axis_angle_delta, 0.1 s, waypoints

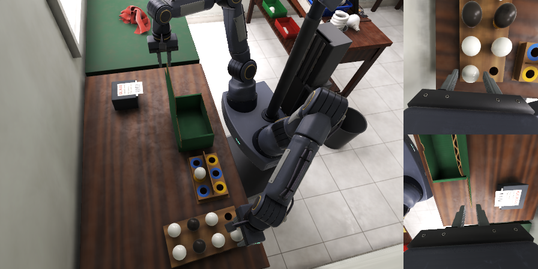R 434 -225 240, -1 0 -100, 99 -17 -1, 25. L 413 463 75, 21 -4 -98, -16 -99 0, 59. Camera 636 579 944, -25 -50 -83, -92 38 5

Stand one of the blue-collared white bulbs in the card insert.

right position: 0.0 0.0 0.0; rotation: 0.96 -0.19 -0.18 0.4
left position: 0.0 0.0 -1.6; rotation: 0.38 0.90 -0.23 0.5
